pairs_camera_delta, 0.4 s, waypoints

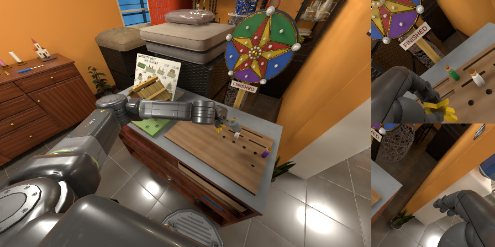R 504 -8 204, 1 68 73, 50 -64 59, 96, tips 15 -12 123, 21 106 124, 4 106 125, -13 107 122, -28 104 102. L 154 4 577, 13 54 83, -58 72 -38, 3, tips 15 -37 124, 24 -54 126, 6 -57 125, -10 -41 57, -22 -41 51. Base. Head 20 46. Camera 608, -1 -68 -73

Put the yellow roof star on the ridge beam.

R: position x=+0 y=+0 z=+0 | L: position x=-82 y=-66 z=+15 rotation rx=-0.1 ry=-0.1 rz=+0.1 grip=-3 thumb thumb_x=+2 thumb_y=-16 thumb_z=-5 index index_x=-2 index_y=+9 index_z=-3 middle middle_x=+0 middle_y=+6 middle_z=-3 ring ring_x=+0 ring_y=-2 ring_z=-1 little little_x=+0 little_y=+0 little_z=+0 | head pan=-0.1 tilt=-0.1
